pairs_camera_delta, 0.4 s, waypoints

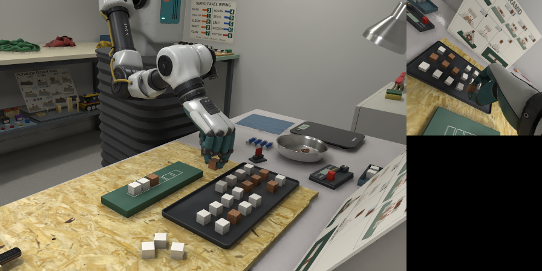R 25 54 740, -6 94 34, 78 26 -57, 6, tips 15 32 124, 15 61 126, 6 44 66, -10 40 58, -21 41 53. Base. Camera 399, 6 -94 -35

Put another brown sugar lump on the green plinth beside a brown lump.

position x=-94 y=-9 z=+9 rotation rx=+0.2 ry=+1.1 rz=+0.7 grip=-6 thumb thumb_x=+1 thumb_y=+11 thumb_z=-3 index index_x=+2 index_y=-10 index_z=-4 middle middle_x=+0 middle_y=+1 middle_z=-3 ring ring_x=+0 ring_y=+0 ring_z=+0 little little_x=+0 little_y=+0 little_z=+0 | base forward=+0 left=+0 turn_left=+0.0
